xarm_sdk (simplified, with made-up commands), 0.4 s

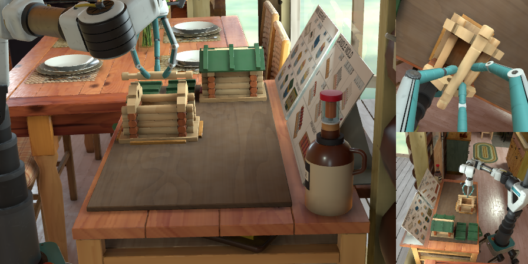R 405 -269 176, 0 0 -100, -43 -91 0, 31, tips 0 -16 201, 21 13 200, -21 13 200. Base. Camera -116 -1828 620, 35 87 -35, 92 -39 -4
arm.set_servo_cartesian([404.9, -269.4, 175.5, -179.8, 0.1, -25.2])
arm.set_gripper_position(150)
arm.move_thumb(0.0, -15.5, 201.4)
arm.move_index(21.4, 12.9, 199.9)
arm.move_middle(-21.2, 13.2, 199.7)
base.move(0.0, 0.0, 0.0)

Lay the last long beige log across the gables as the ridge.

arm.set_servo_cartesian([404.6, -268.8, 161.7, -180.2, -0.1, -25.7])
arm.set_gripper_position(78)
arm.move_thumb(0.0, -6.3, 198.9)
arm.move_index(20.5, 5.8, 198.8)
arm.move_middle(-21.2, 6.9, 198.8)
